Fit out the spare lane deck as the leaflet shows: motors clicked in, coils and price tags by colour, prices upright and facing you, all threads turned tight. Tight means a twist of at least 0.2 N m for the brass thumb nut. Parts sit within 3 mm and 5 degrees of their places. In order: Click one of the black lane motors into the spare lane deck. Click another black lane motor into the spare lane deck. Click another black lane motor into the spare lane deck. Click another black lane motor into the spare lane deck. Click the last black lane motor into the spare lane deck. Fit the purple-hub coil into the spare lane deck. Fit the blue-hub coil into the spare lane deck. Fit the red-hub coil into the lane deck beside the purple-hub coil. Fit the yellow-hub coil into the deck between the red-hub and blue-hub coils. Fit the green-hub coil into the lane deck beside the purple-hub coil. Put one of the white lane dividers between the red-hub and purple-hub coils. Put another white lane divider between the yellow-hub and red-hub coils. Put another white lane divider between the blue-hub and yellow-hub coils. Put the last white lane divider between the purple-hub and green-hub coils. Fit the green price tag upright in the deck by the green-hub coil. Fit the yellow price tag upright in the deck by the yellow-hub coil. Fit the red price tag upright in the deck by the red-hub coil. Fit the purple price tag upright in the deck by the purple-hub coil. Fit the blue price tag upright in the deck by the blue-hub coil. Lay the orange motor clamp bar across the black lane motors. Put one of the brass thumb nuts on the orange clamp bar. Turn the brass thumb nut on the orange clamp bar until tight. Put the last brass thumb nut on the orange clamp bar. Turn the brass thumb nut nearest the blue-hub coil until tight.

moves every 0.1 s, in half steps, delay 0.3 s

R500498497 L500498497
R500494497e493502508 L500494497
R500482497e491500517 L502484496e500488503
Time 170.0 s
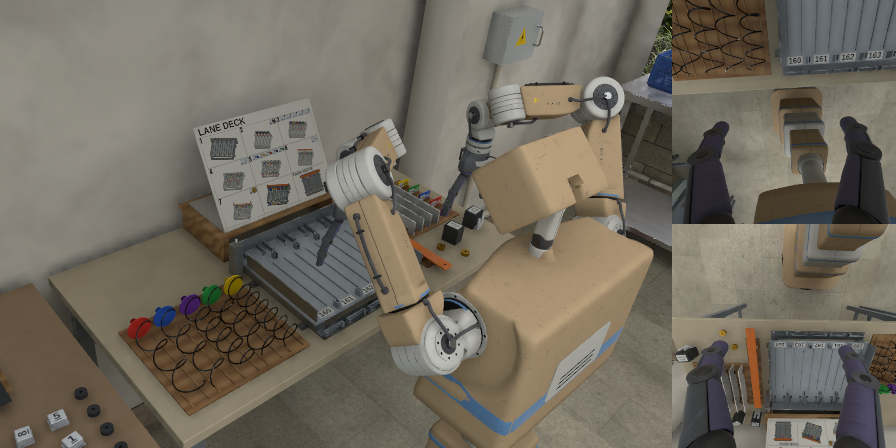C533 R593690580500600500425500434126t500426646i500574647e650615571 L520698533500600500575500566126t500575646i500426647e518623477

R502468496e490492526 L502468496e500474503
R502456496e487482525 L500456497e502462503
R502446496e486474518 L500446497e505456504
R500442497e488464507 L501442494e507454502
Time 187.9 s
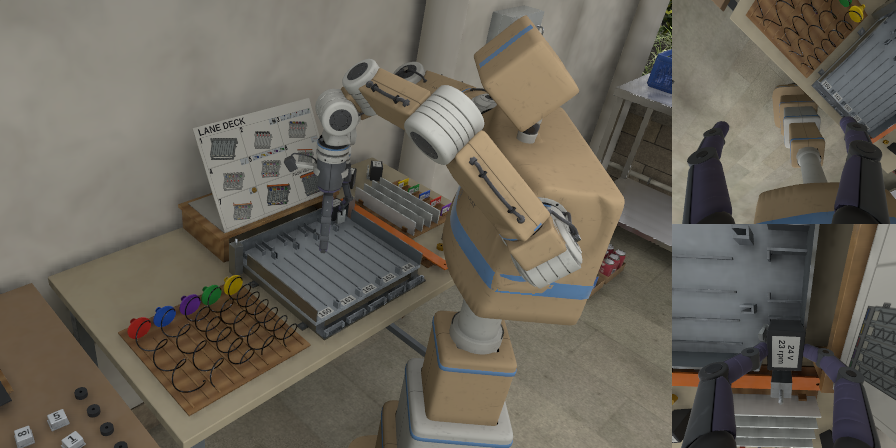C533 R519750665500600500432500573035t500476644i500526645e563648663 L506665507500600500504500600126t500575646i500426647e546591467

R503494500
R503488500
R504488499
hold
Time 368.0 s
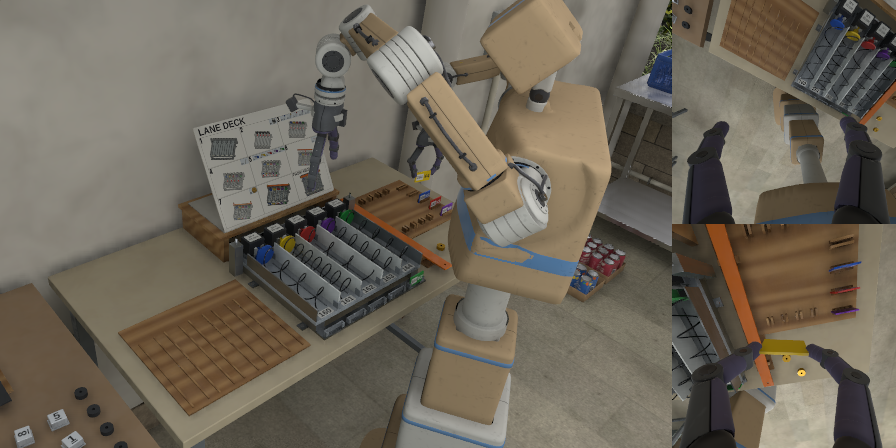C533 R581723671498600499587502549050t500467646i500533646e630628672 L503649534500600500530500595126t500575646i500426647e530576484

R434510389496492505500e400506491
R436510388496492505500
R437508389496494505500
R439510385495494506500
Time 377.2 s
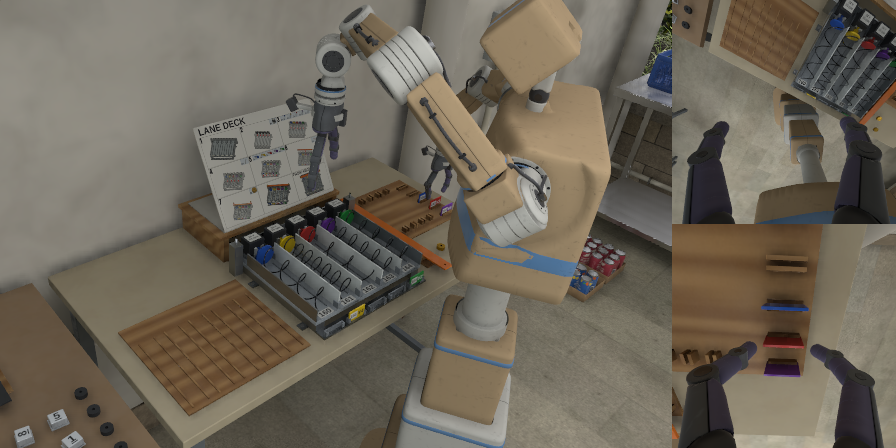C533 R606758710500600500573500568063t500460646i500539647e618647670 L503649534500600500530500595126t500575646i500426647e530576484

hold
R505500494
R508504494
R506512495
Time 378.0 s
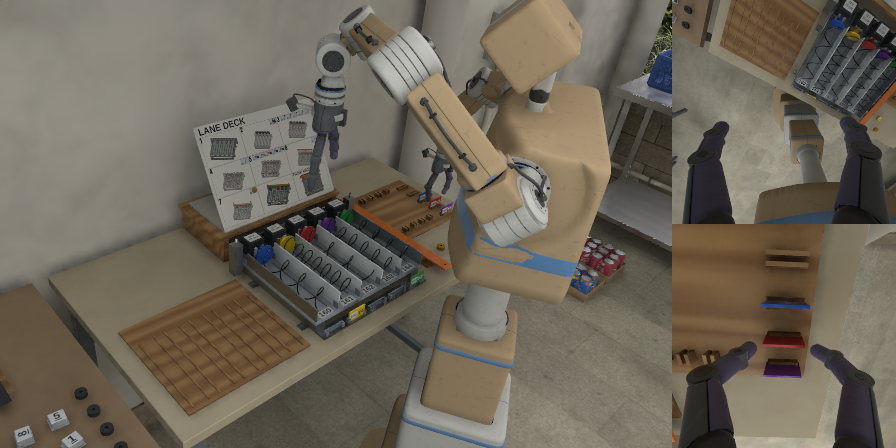C533 R607761709500600500573500568063t500460646i500539647e618650669 L503649534500600500530500595126t500575646i500426647e530576484

hold
hold
hold
R502496496t500505500i500495500
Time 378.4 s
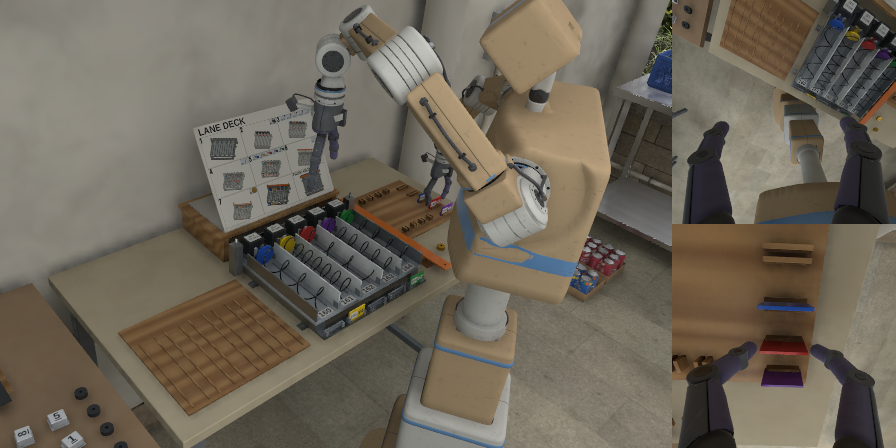C533 R606764709500600500573500568063t500460646i500539647e616653667 L503649534500600500530500595126t500575646i500426647e530576484

R502498496
Rt500505500i500495500
Rt500505500i500495500
Rt500501500i500499500
R502492496t500506499i500491499
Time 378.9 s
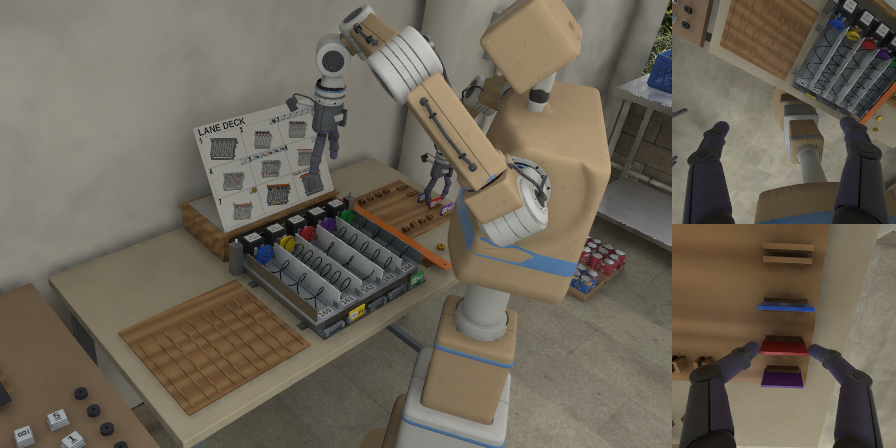C533 R606765709500600500573500568054t500465646i500535647e616653667 L503649534500600500530500595126t500575646i500426647e530576484

R502476496t500512498i500481496
R502456496t500517496i500474493
R502432496502500499500
R498420491t500519495i500474492
R488428474i500474493
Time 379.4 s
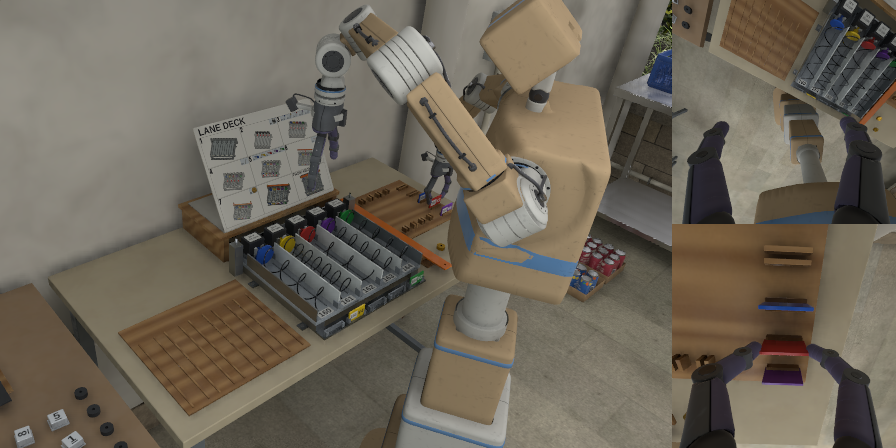C533 R607759709500600500573500568051t500466646i500533646e618649669 L503649534500600500530500595126t500575646i500426647e530576484

R472448454e521456507
R451466429500500497500
R435474409502500496500
R428478397502500496500
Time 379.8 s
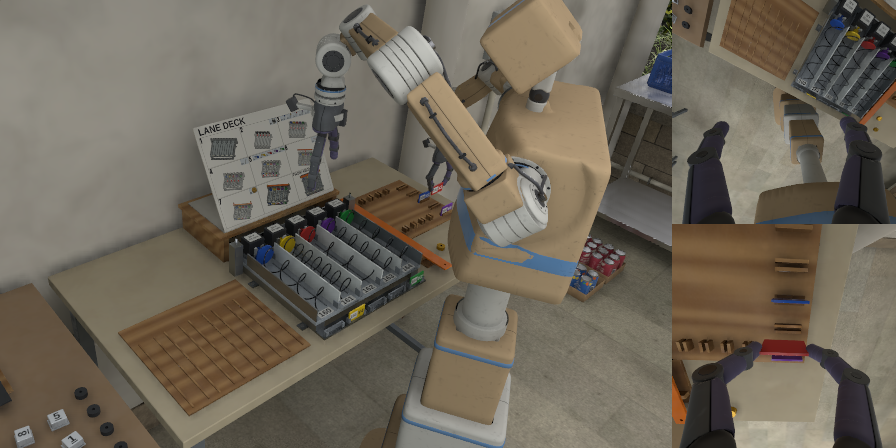C533 R604748705500600501573499568050t500467646i500533646e626636672 L503649534500600499530500595126t500575646i500426647e530576484

R426478391502500496500
R428478391502500496500
R430476390503500498500
R434476389503500498500e425502495
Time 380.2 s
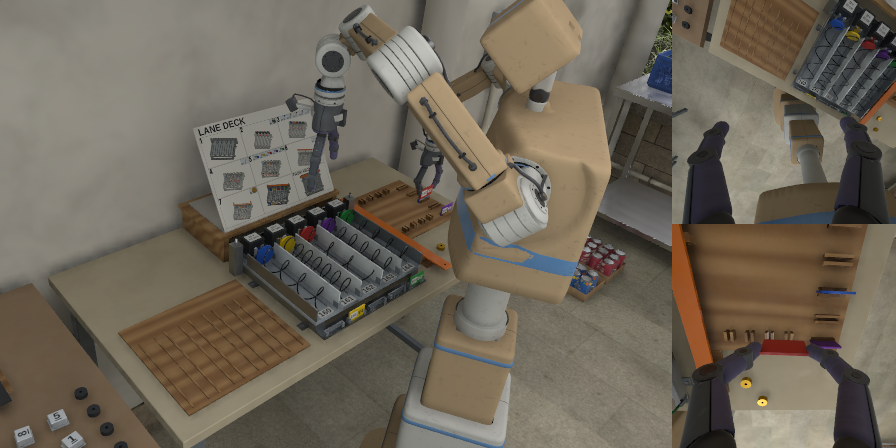C533 R587743683503600503573495568050t500467646i500533646e624633672 L503649534500600500530500595126t500575646i500426647e530576484

R438478386502500496500
R442478388504500495500
R445478383
R451480381502500496500
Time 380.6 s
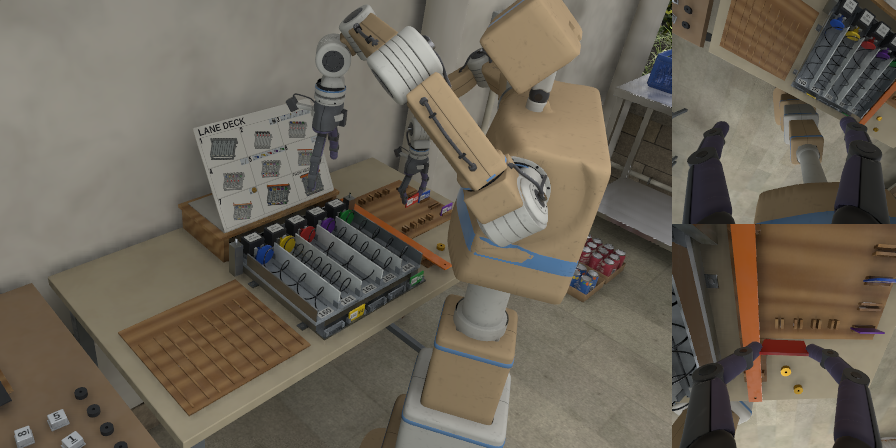C533 R575739663505600506573492568050t500467646i500533646e610634671 L503649534500600499530500595126t500575646i500426647e530576485

R453482377502500496500
R457486376504502495500e381508435
R461492374504502495500e380500420
R466496374e390498410
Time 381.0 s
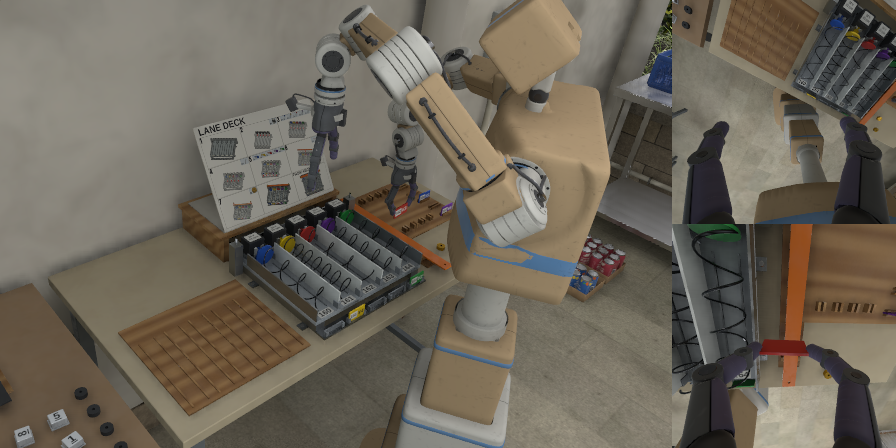C533 R564736639508599508572489568050t500467646i500533646e589636665 L503649534500600500530500595126t500575646i500426647e530576485

R471496371502500496500e395492394
R475496373504500495500e410498387
R477496369e421500374
R482498372502500496500e437496376
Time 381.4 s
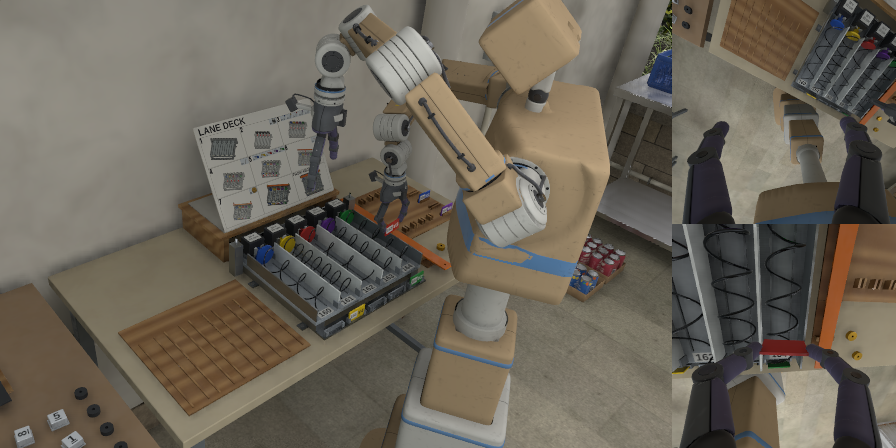C533 R556735614511599510573485567050t500467646i500533646e566636646 L503649534500600499530500595126t500575646i500426647e530576485

R483502379503500498500
R486522397503500498500
R492548418
R495572438
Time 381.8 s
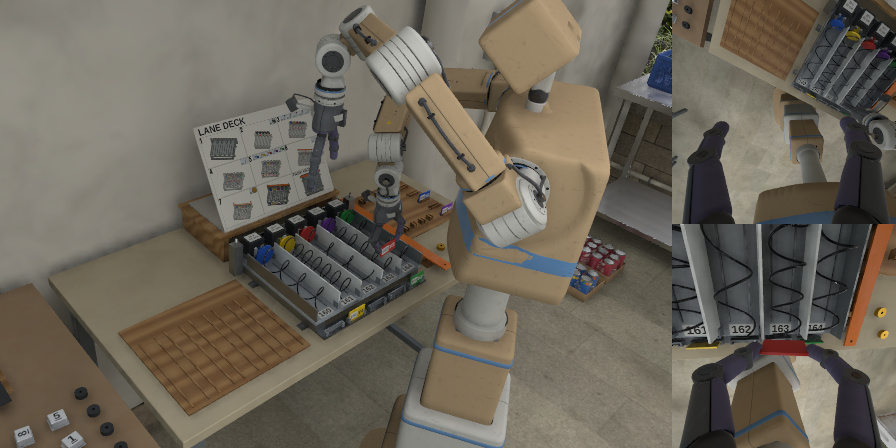C533 R551736586514598514572481567050t500467646i500533646e552636621 L503649534500600500530500595126t500575646i500426647e530576485

R497586457500500500500
R499578476
R499558493
R501532502
